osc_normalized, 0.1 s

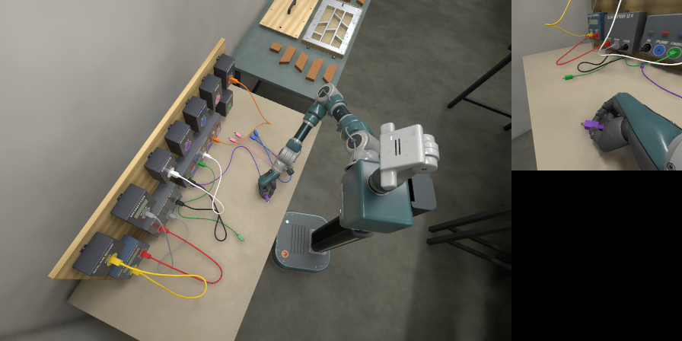R 346 -72 14, -20 59 -78, 95 32 1, 0, tips 16 39 122, 17 61 124, 6 44 69, -10 40 61, -21 40 55. Base. Camera 460 327 1211, -3 -40 -91, -99 -12 9

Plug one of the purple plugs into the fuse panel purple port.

[0.000, 0.000, 0.000, 0.000, 0.000, 0.000, 1.00, -0.008, -0.050, 0.025, -0.009, 0.045, 0.028, 0.000, 0.000, -0.012, 0.000, 0.000, -0.011, -0.004, -0.001, -0.010, 0.000, 0.000, 0.000]
